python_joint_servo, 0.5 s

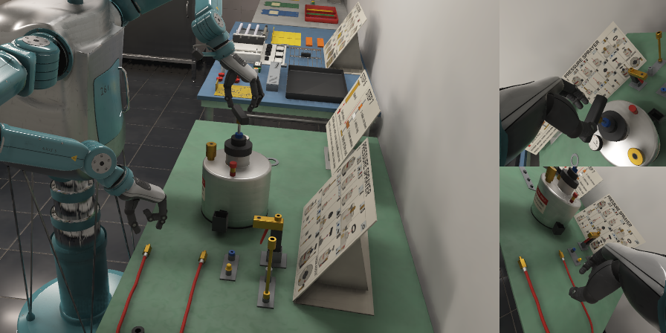R joints 85 100 -111 134 56 -30 17, 328 -341 178, 0 0 -100, 87 50 0, 20, tips 15 22 124, 15 72 126, 6 43 74. L joints 128 18 -118 111 73 -60 92, 489 31 342, -1 0 -100, -99 14 1, 40, tips 15 -19 124, 24 -74 125, 7 -74 125. Torso joints 323. Base. Camera 604 -1276 868, -5 88 -48, 99 10 6
right.servo_j([1.477, 1.746, -1.933, 2.346, 0.979, -0.518, 0.300])
right.gripper.move(0.020)
right.move_thumb(0.015, 0.022, 0.124)
right.move_index(0.015, 0.072, 0.126)
right.move_middle(0.006, 0.043, 0.074)
left.servo_j([2.230, 0.317, -2.054, 1.938, 1.275, -1.050, 1.602])
left.gripper.move(0.040)
left.move_thumb(0.015, -0.019, 0.124)
left.move_index(0.024, -0.074, 0.125)
left.move_middle(0.007, -0.074, 0.125)
torso.move(0.323)
base.move(0.000, 0.000, 0.000)

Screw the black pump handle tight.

right.servo_j([1.477, 1.747, -1.933, 2.346, 0.979, -0.517, 0.300])
right.move_thumb(0.015, 0.023, 0.124)
right.move_index(0.015, 0.071, 0.126)
right.move_middle(0.006, 0.043, 0.073)
left.servo_j([2.157, 0.173, -2.026, 1.851, 1.308, -1.332, 1.996])
left.move_thumb(0.015, -0.018, 0.124)
